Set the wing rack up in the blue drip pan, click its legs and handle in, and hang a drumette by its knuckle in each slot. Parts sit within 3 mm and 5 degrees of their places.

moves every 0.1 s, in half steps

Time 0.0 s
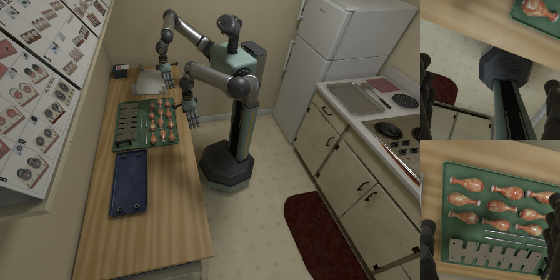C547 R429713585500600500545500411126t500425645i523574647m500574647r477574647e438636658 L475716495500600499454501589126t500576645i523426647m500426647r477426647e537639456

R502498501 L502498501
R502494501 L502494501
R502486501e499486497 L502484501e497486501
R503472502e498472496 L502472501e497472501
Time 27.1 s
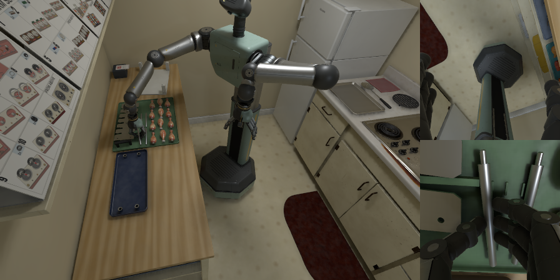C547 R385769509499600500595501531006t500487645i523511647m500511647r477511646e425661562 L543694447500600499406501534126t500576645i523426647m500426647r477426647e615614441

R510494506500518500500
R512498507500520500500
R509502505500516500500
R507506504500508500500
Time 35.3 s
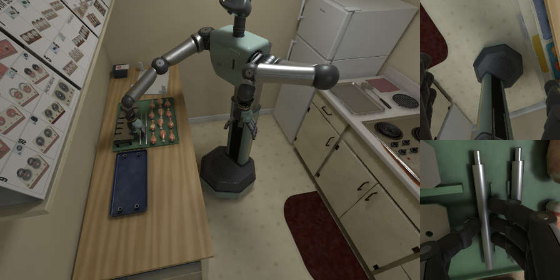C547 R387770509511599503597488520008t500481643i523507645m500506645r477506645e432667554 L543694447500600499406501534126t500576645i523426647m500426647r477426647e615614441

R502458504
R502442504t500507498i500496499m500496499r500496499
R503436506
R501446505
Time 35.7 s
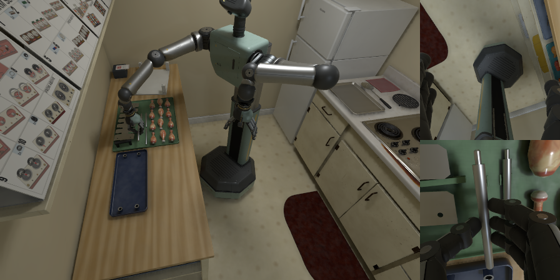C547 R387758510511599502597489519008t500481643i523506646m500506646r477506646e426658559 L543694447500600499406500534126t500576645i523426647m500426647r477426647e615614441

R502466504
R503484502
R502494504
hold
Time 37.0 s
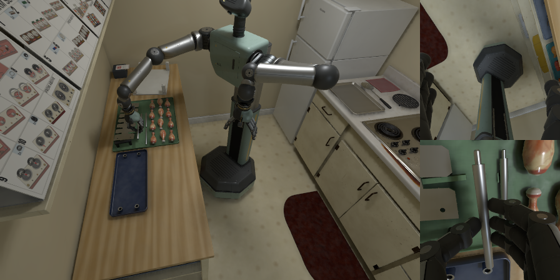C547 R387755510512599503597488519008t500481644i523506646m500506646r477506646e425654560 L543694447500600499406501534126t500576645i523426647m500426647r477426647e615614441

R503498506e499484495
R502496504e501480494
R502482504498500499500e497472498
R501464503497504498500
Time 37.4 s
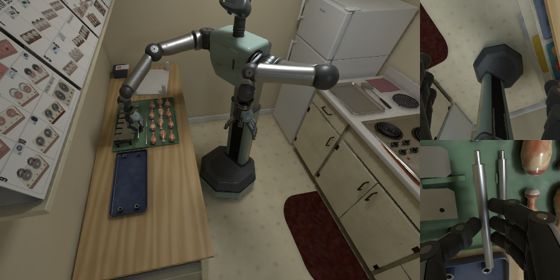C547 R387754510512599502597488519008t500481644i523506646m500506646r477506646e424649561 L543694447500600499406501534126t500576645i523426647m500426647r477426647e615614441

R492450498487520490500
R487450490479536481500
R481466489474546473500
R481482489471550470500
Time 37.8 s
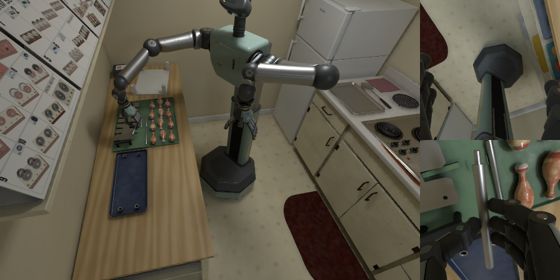C547 R385745507522596485597477499007t500481644i523506646m500506646r477506646e420647569 L543694447500600499406500534126t500576645i523426647m500426647r477426647e615614441

R482490487474552469500
R484492488478552466500
R485492489479552465500
R485492489480552463500
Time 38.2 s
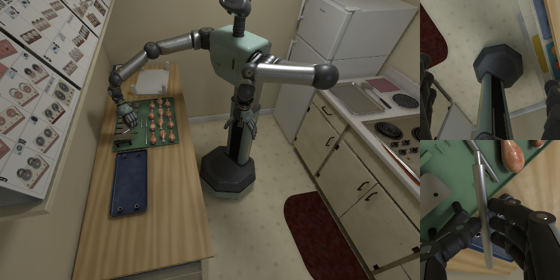C547 R381743503533584457582452469007t500481644i523506646m500506646r477506646e418656577 L543694447500600499406501534126t500576645i523426647m500426647r477426647e615614441

R488492489480550463500
R490492490481550461500
R489492491482550460500
R490492490484550459500
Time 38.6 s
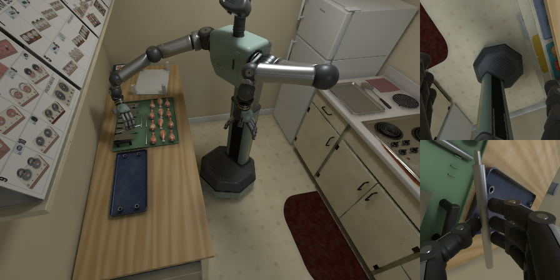C547 R378742500535566434549427453007t500481644i523506646m500506646r477506646e418666585 L543694447500600499406501534126t500576645i523426647m500426647r477426647e615614441

R490492490485548457500
R490492490484546456500
R492492491484546456500
R491490492484546456500
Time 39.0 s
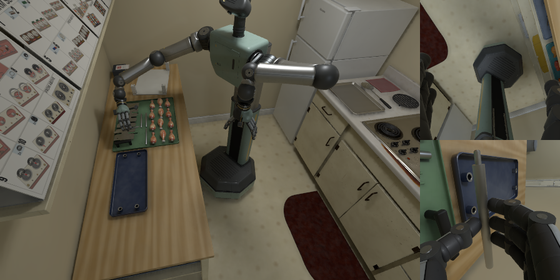C547 R376741497526548416504413452007t500481644i523506646m500506646r477506646e420678594 L543694447500600499406500534126t500576645i523426647m500426647r477426647e615614441

R492488491482546455500
R492490491482544455500
R492492491482544455500
R491492488480544454500
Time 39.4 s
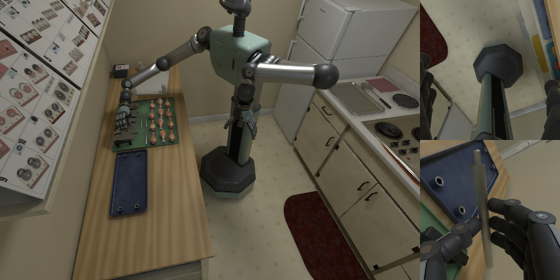C547 R374740494509530405460414469007t500481644i523506646m500506646r477506646e428693604 L543694447500600499406501534126t500576645i523426647m500426647r477426647e615614441

R491490488478542453500
R493490489478542453500
R492492491477542455500
R494494490475542456500
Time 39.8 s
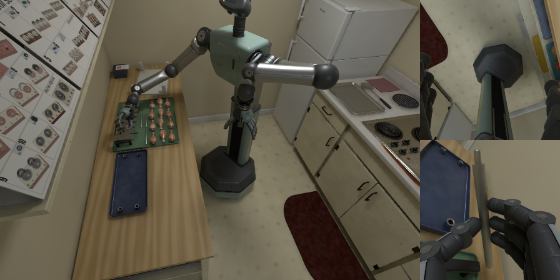C547 R371738491486516402427432499007t500481643i523506646m500506646r477506646e440708608 L543694447500600499406501534126t500576645i523426647m500426647r477426647e615614441

R493492489472540456500
R494492487470542455500
R494492487471542458500
R495494488469540457500e574544455
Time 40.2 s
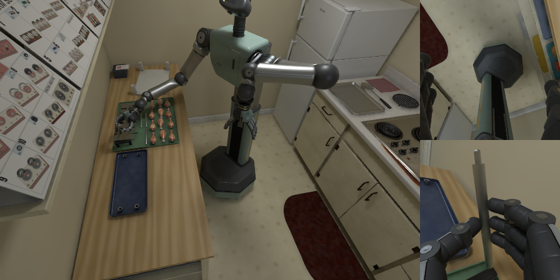C547 R369737488460505408414463535007t500481643i523506646m500506646r477506646e457721602 L543694447500600499406501534126t500576645i523426647m500426647r477426647e615614441

R493492489467538461500
R495494488470536464500
R497496489478528474500
R500496493486518485500
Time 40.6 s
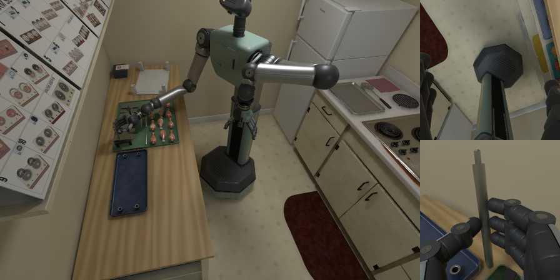C547 R367736485439501421421495561007t500482643i523506646m500506646r477506646e470727591 L543694447500600499406501534126t500576645i523426647m500426647r477426647e615614441

R498496499492510493500
hold
hold
hold
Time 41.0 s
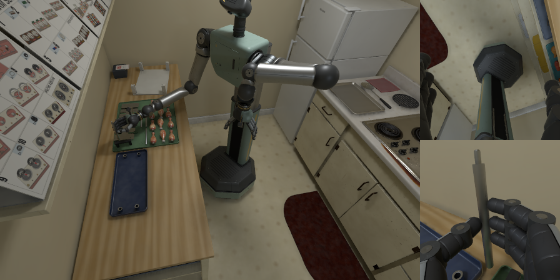C547 R366736485436500424424500564007t500482643i523506646m500506646r477506646e472728589 L543694447500600499406501534126t500576645i523426647m500426647r477426647e615614441

hold
R502498501
R503498499
R501496498
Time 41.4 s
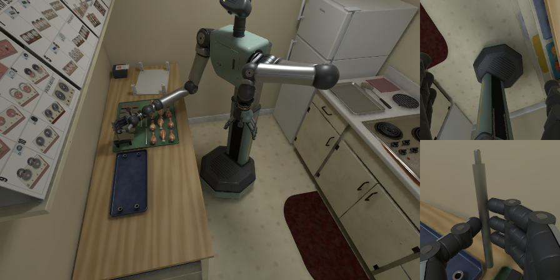C547 R367736484436500423423499564007t500482643i523506646m500506646r477506646e472727589 L543694447500600499406501534126t500576645i523426647m500426647r477426647e615614441

hold
hold
hold
B501503500
B505509500
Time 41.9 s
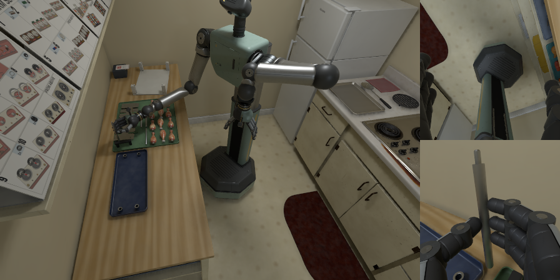C547 R367736484436500423423500564007t500482643i523506646m500506646r477506646e472727588 L543693447500600499406501534126t500576645i523426647m500426647r477426647e615614441

B510517500
B515526501
B520535501
B524541501
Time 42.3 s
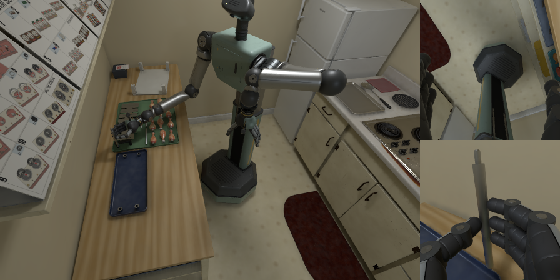C547 R369736469436500423423500564007t500482643i523506646m500506646r477506646e474727576 L546694433500600499406501534126t500576645i523426647m500426647r477426647e618614429

B527547501
B530552501
B532555500
B534559501
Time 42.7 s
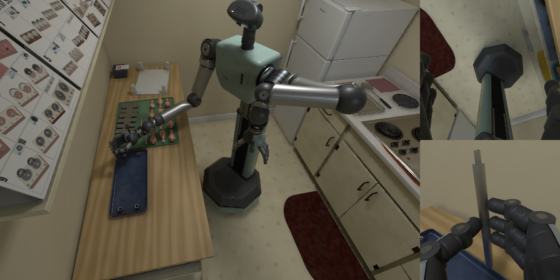C547 R375736443436500423423499564007t500482643i523506646m500506646r477506646e480727551 L552694407500600499406501534126t500576645i523426647m500426647r477426647e623614404

B534560501
R502498501 B534560501
B533557501
B531554501
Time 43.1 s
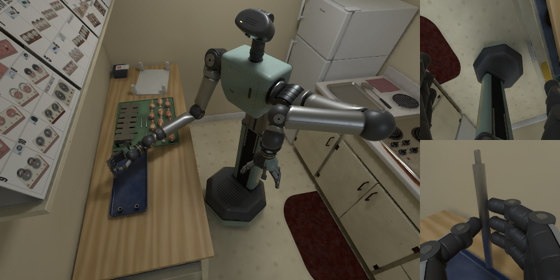C547 R382736413436500423423499564007t500482643i523506646m500506646r477506646e486727522 L559694377500600499406500533126t500576645i523426647m500426647r477426647e630614375

Rt500507498i500496498m500495498r500495498 B529550501
B526547501
B523540500
B518532500
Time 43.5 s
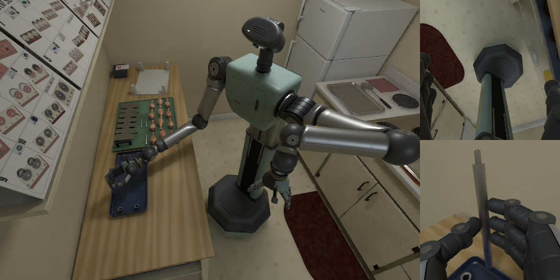C547 R386736391436500423423499564007t500481644i523506646m500506645r477505645e491727499 L564694355500600499406500533126t500576645i523426647m500426647r477426647e635614353

B514524501
B509517501
B504507500
hold
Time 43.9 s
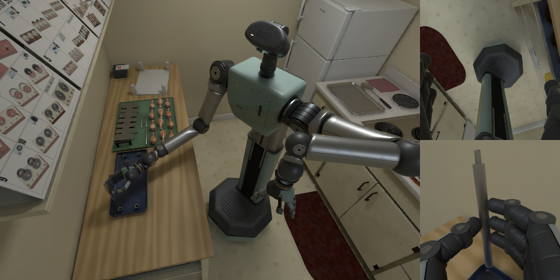C547 R388736385436500423423499564007t500481644i523506646m500506645r477505645e493727491 L565694349500600499406500533126t500576645i523426647m500426647r477426647e637614344

hold
hold
hold
hold
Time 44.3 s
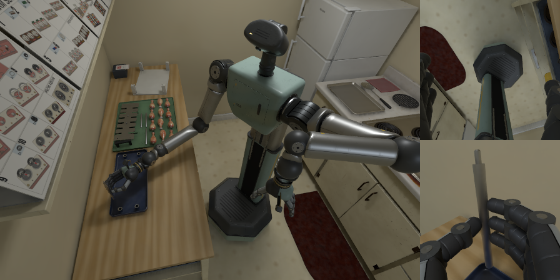C547 R388736385436500423423499564007t500481644i523506646m500506645r477505645e492727491 L565694350500600499406501533126t500576645i523426647m500426647r477426647e637614345

hold
hold
hold
hold
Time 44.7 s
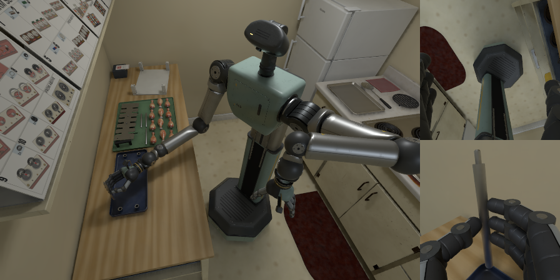C547 R388736385436500423423499564007t500481644i523506646m500506645r477505645e492727490 L565694350500600499406501533126t500576645i523426647m500426647r477426647e637614345

R505510496
R511524488
R516544479502500501500
R521560475504500500500
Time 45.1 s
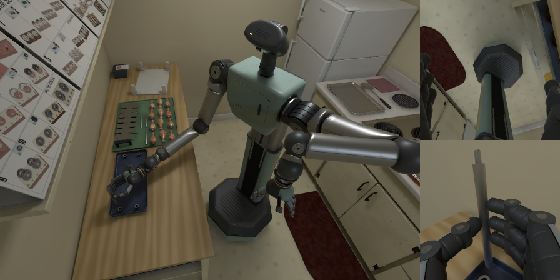C547 R391743381437501423423498563007t500481644i523506646m500506645r477505645e493727488 L565694350500600499406500533126t500576645i523426647m500426647r477426647e637614345

R514552483
R506536497
R502518501
R501504503
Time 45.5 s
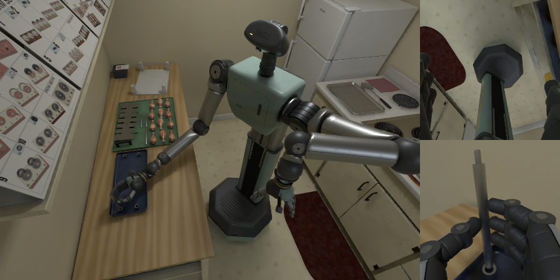C547 R392750380436501423423498563007t500481644i523506646m500505645r477505645e493727485 L565694350500600499406501533126t500576645i523426647m500426647r477426647e637614345

hold
hold
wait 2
R500498504
hold
